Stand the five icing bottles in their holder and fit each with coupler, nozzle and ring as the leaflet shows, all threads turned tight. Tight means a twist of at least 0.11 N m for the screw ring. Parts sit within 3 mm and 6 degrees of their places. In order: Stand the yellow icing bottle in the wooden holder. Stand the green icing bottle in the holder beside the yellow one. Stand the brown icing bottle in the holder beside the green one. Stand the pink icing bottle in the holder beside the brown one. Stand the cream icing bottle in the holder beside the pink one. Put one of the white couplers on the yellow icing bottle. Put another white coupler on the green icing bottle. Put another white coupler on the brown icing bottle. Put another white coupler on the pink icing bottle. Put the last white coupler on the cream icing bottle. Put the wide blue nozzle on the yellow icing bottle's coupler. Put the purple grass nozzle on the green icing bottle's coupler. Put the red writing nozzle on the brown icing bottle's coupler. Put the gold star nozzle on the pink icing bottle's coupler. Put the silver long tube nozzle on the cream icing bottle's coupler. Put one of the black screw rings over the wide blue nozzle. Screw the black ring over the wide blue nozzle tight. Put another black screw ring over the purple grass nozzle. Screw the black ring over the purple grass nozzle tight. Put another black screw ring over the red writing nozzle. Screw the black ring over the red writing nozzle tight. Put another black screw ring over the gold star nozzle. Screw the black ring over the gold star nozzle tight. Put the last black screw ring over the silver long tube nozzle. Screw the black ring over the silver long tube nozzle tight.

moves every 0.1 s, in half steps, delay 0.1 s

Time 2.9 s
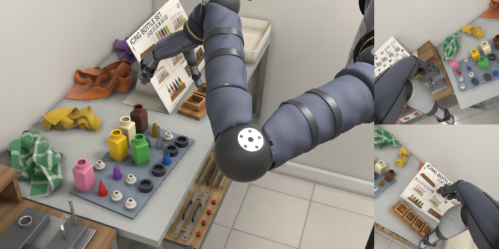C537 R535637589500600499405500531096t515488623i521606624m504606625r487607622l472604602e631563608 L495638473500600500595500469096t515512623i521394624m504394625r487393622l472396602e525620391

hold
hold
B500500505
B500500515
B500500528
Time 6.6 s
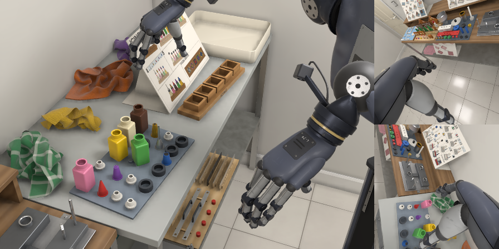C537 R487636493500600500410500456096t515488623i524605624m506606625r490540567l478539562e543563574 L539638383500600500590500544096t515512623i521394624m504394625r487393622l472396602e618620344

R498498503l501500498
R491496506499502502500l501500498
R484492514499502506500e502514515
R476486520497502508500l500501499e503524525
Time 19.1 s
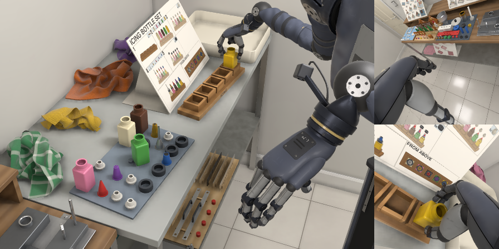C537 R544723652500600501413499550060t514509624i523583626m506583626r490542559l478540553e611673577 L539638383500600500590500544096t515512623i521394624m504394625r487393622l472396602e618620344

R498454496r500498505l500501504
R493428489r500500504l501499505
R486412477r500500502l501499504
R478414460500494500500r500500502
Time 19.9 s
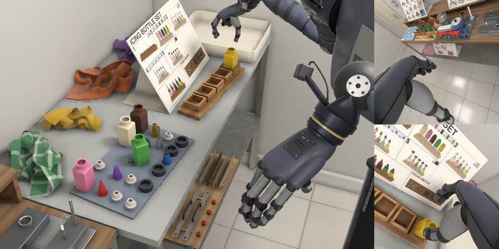C537 R535697637499600502409498542062t515508624i523585626m506585626r490541566l479539559e616669579 L539638383500600500590500544096t515512623i521394624m504394625r487393622l472396602e618620344

R445488410500480500500
R445494407500480500500
R445494407498478499500
R445494407497476501500
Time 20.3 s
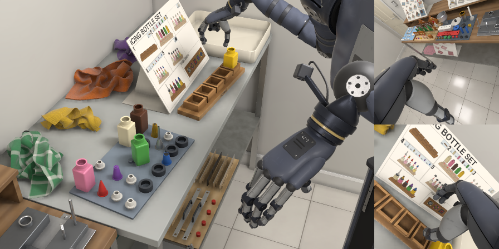C537 R523694617499600502404499528062t515508624i523585626m506585626r490541566l479539559e613672577 L539637383500600500590500544096t515512623i521394624m504394625r487393622l472396602e618620344

R444496409497476501500
R445496407500478500500
R446494408500478500500
R446494408498476499500
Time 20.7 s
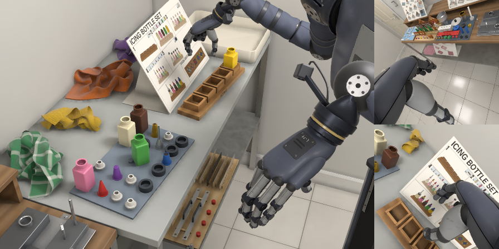C537 R511693597499600501401499510062t515508624i523585626m506585626r490541566l479539559e606673578 L539637383500600500590500544096t515512623i521394624m504394625r487393622l472396602e618620344

R445496407497476501500
R444496409499476502500
R445494410500476500500
R446494408498476499500
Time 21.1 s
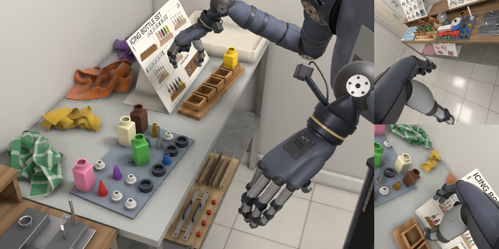C537 R499692577499600501400499492062t515508624i523585626m506585626r490541566l479539559e595674581 L539637383500600500590500544096t515512623i521394624m504394625r487393622l472396602e618620344

R445494407498476499500
R445494407499478502500
R445494407499478502500
R445496407499480502500e423498488
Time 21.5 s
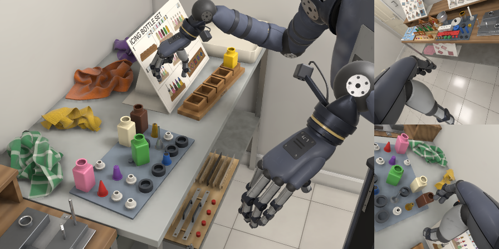C537 R487691557500600500403500475062t515508624i523585626m506585626r490541566l479539559e579673581 L539638383500600500590500544096t515512623i521394624m504394625r487393622l472396602e618620344

R446498408500480500500e421498479
R446506408498480499500
R447516411497482501500
R454536422499484502500
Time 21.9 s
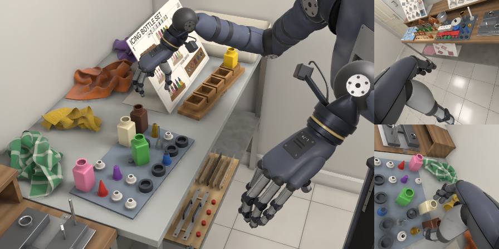C537 R475691537500600500408501460062t515508624i523585626m506585626r490541566l479539559e562672576 L539637383500600500590500544096t515512623i521394624m504394625r487393622l472396602e618620344

R461554434499486502500
R472572450
R482582465499496502500
R490576482
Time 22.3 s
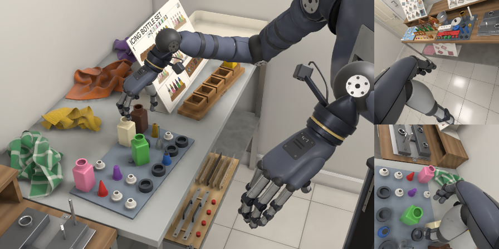C537 R467704523500600500412500453062t515508624i523585626m506585626r490541566l479539559e557676568 L539638383500600500590500544096t515512623i521394624m504394625r487393622l472396602e618620344

R497560493
R500532500
R500510500
R500500500
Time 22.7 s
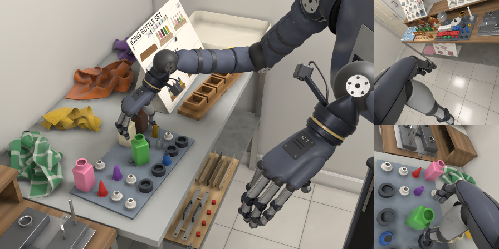C537 R466714522500600500412500453062t515508624i523585626m506585626r490541566l479539559e559678566 L539638383500600500590500544096t515512623i521394624m504394625r487393622l472396602e618620344

hold
R500504500t500505500i500497500m500496500
R500522500498502499500t500506500i500496500m500495500
R501542498498504499500m500495500
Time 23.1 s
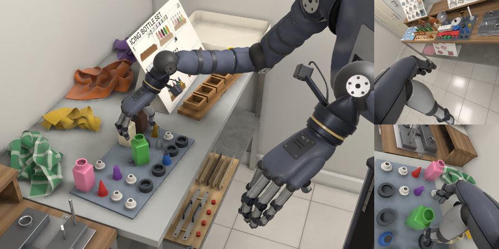C537 R466716522500600500412500453056t515512624i523583626m506583626r490541566l479539559e559678566 L539638383500600500590500544096t515512623i521394624m504394625r487393622l472396602e618620344

R501548498t500505500i500496500m500494500
R500542500t500504500i500495500m500494500
R500528500t500504500m500494499
R500518500t500504500i500495500m500494500
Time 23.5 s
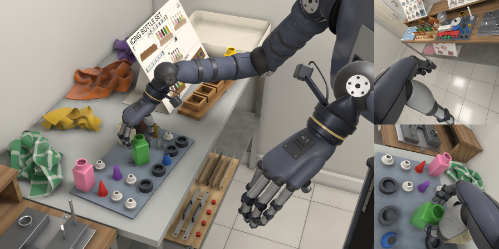C537 R466725522500600499411500454045t516517624i523577626m506576626r490541566l479539559e561680564 L539638383500600500590500544096t515512623i521394624m504394625r487393622l472396602e618620344

R500508500i500494500m500494500
Rt499499500i500494500m501500500
Ri500494500
Rt500505500i500498500m500497499
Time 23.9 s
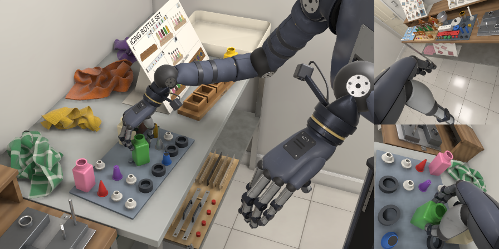C537 R466726522500600499411499454043t515516624i523573626m507574626r490541566l479539559e561680563 L539638383500600500590500544096t515512623i521394624m504394625r487393622l472396602e618620344

R502498501t501513498i500496498m499493498r500500498l500500498
R502478501t502520497i499493498m499490498r500500497
R502452504i499492498l501500497
R508422514500502500500t501518496i499491498m500490497r500500497e497486520
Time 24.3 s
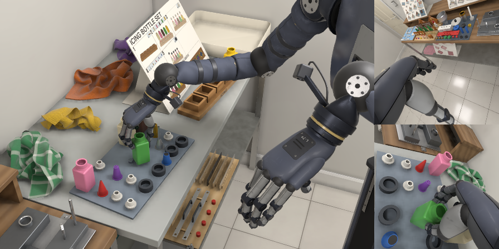C537 R466722522500600499411500454039t516519624i523573625m506572626r490541563l479539557e560679565 L539638383500600500590500544096t515512623i521394624m504394625r487393622l472396602e618620344

R516408527r500500497l501501497e503482530
R526412545500508500500
R536428560500514500500r500500497l500500498
R545450575501518498500l500500498
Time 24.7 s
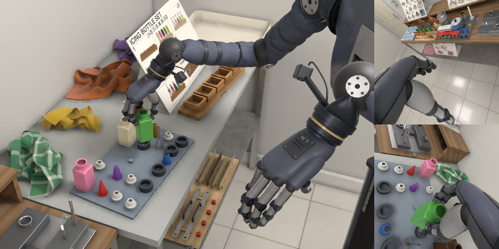C537 R472704531500600499408499460039t516519624i523572625m506572625r490541560l479540554e564676573 L539638383500600500590500544096t515512623i521394624m504394625r487393622l472396602e618620344

R552468586501522498500r500501497l500500498
R555486593500524500500
R556496596500524500500
R556500596501524498500r499501499l500501499
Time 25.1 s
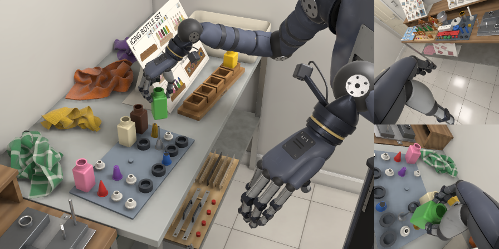C537 R483700551500600499403499476039t516519624i523572625m506572625r490541557l479540552e580674580 L539638383500600500590500544096t515512623i521394624m504394625r487393622l472396602e618620344

R556502596501526498500
R558504597500526500500
R559502595500526500500r500501499l500501499
R557502594501528498500
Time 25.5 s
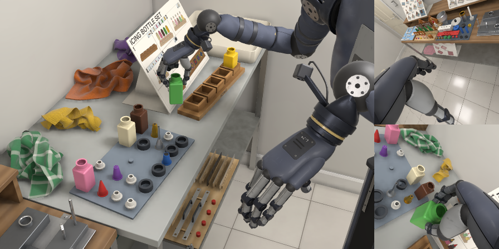C537 R496700571499600499400499495039t516519624i523572625m506572625r490542557l478541552e596673581 L539638383500600500590500544096t515512623i521394624m504394625r487393622l472396602e618620344

R556502596501528498500
R556502596501528498500
R557502594501528498500
R557502594500526500500
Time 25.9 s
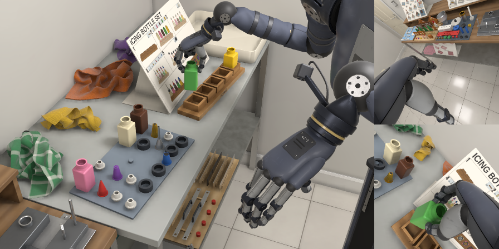C537 R508701592500600499401500517039t516519624i523572625m506572625r490543556l478542551e608672579 L539638383500600500590500544096t515512623i521394624m504394625r487393622l472396602e618620344

R557500594502524501500
R558500597503526499500
R556502596501526498500
R555504593500522500500
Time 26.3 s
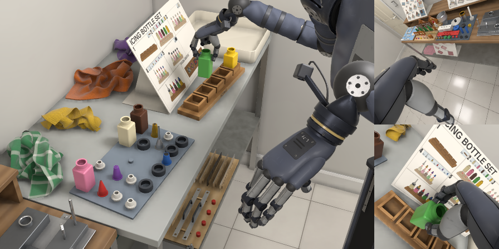C537 R521701613500600500406500535039t516519624i523572625m506572625r490543556l478542551e616670578 L539637383500600500590500544096t515512623i521394624m504394625r487393622l472396602e618620344

R555510593500520500500
R555520590500520500500
R550530583501518498500
R535540557501512498500
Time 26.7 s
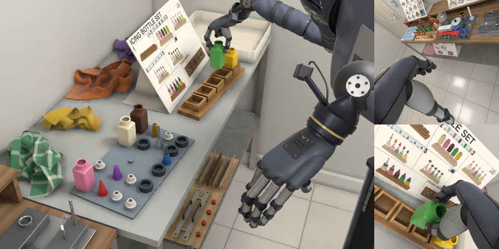C537 R532706633500600499412501548039t516519624i523572625m506572625r490543556l478542551e619668578 L539637383500600500590500544096t515512623i521394624m504394625r487393622l472396602e618620344

R518540532
R507526511502500501500
hold
hold
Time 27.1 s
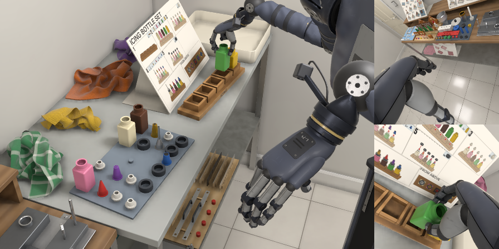C537 R535711637500600500413500550039t516519624i523572625m506572625r490543556l478542551e619669578 L539638383500600500590500544096t515512623i521394624m504394625r487393622l472396602e618620344

hold
Rt499518497
hold
R500506500501500498500
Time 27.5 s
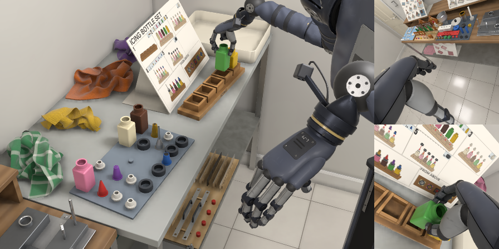C537 R535711637500600500413500550039t515518624i523572625m506572625r490543556l478542551e619669578 L539637383500600500590500544096t515512623i521394624m504394625r487393622l472396602e618620344

R500518500504500498500
R498526499504500498500
R499530497
R501530498503498499500t502518496i499492499
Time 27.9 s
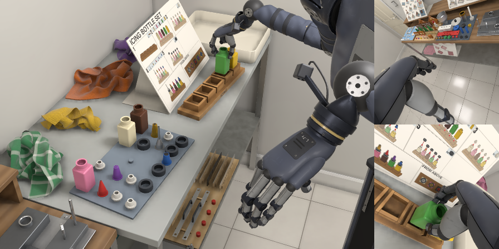C537 R535717637501600502413500550039t514518624i523572625m506572625r490543556l478542551e618670576 L539637383500600500590500544096t515512623i521394624m504394625r487393622l472396602e618620344

R503528499
R501524498500500500500
R500520500
R500514500
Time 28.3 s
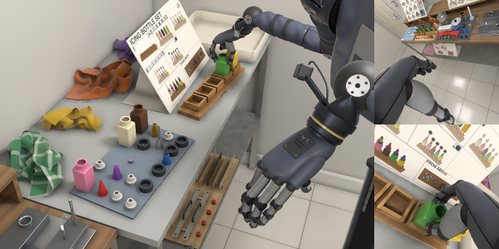C537 R535722637502600502413500549039t515519624i523572625m506572625r490543556l478542551e617672575 L539637383500600500590500544096t515512623i521394624m504394625r487393622l472396602e618620344

R500508500e494508494
hold
R501502498
hold
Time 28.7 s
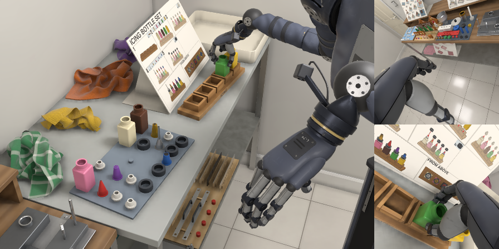C537 R535723637501600502413500549039t515519624i523572625m506572625r490543556l478542551e616673574 L539638383500600500590500544096t515512623i521394624m504394625r487393622l472396602e618620344

hold
R500500500t501509499i500496500m500495499
R500498500t501500500i500500501m500499500
Rt500498500i500501500m500501500
Rt500497500i500503500m500503500
Rt500497500i500504499m500504500
Rt500493500i500509500m500509500r500499502l500499501
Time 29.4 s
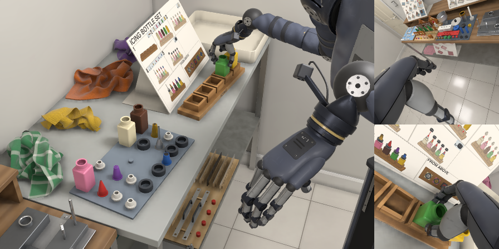C537 R535723637502600502413500549044t515516624i523574626m506574626r490543556l478542551e616673574 L539638383500600500590500544096t515512623i521394624m504394625r487393622l472396602e618620344

Rt500493500i500510500m500510500r500497503l501497503
R500496500i500508500r500498506l501498505
R498478499r500499504
R497454498r500500503l500500502
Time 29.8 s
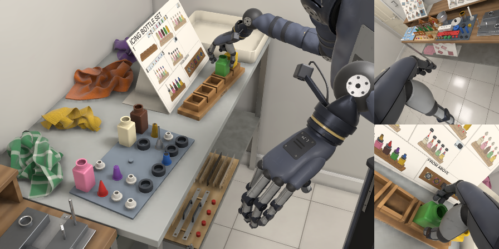C537 R535722637502600502413500549061t515509624i523585626m506584626r490540560l479539555e617672575 L539638383500600500590500544096t515512623i521394624m504394625r487393622l472396602e618620344

R490428489r500500502l500500502
R482412480r500500502
R469412467r500500502
R456422454r500500502l500500502
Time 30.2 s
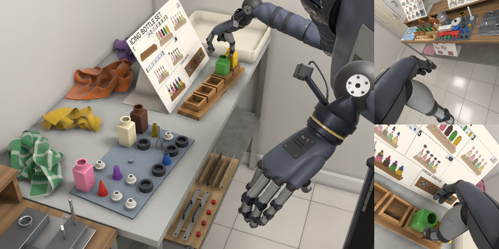C537 R532706634501600503413500549062t515508624i523585626m506585626r490540563l478539557e617669578 L539637383500600500590500544096t515512623i521394624m504394625r487393622l472396602e618620344

R443440441r500500502
R432460432r500500502
R429476425497498501500l501500501
R425486423
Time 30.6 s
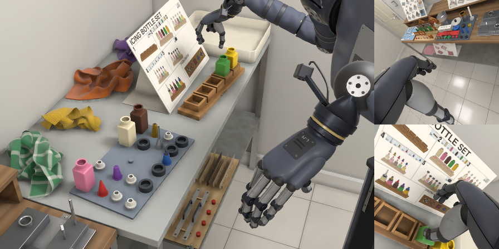C537 R519695620501600503413500549062t515508624i523585626m506585626r490540565l478539559e610669581 L539638383500600500590500544096t515512623i521394624m504394625r487393622l472396602e618620344

R425492423
R426492421
R426494421499498502500
R426494421
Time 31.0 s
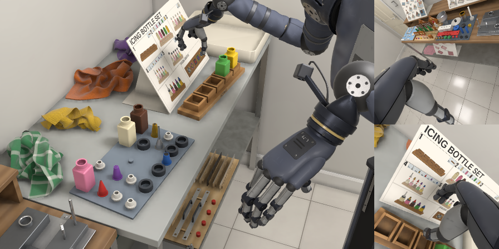C537 R503693603501600502413500549062t515508624i523585626m506585626r490540566l479539559e597672582 L539637383500600500590500544096t515512623i521394624m504394625r487393622l472396602e618620344

R425492423
R425492423497498501500
R426494421
R426496421
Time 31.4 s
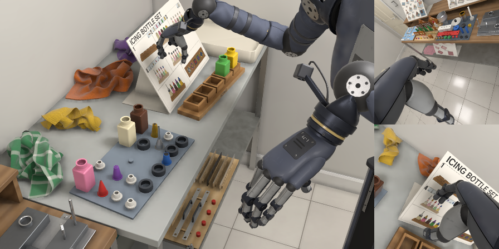C537 R486691586501600500412500547062t515508624i523585626m506585626r490540566l479539559e580673581 L539637383500600500590500544096t515512623i521394624m504394625r487393622l472396602e618620344

R426504421
R429516425499498502500
R436534432e443502474
R446552443
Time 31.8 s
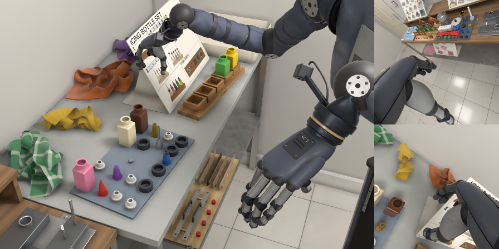C537 R470693570500600500412500547062t515508624i523585626m506585626r490540566l479539559e564672577 L539638383500600500590500544096t515512623i521394624m504394625r487393622l472396602e618620344

R461570457
R474582470
R486576484
R496558495
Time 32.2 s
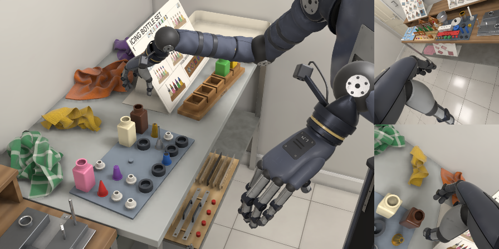C537 R462709561501600500412500547062t515508624i523585626m506585626r490540566l479539559e561676570 L539638383500600500590500544096t515512623i521394624m504394625r487393622l472396602e618620344

R500532500
hold
hold
hold
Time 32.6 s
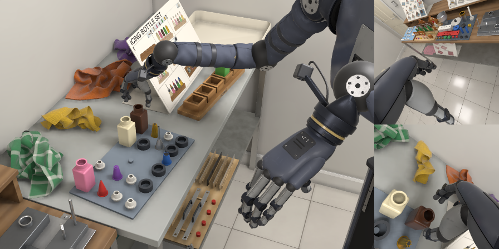C537 R462715561500600500412500547062t515508624i523585626m506585626r490540566l479539559e562677569 L539637383500600500590500544096t515512623i521394624m504394625r487393622l472396602e618620344

R501522498500498500500t500505500i500496500m500495500
R502544497500496500500
R501550498t500505500i500496500m500495500
R500540500t500504500i500496500m500495500
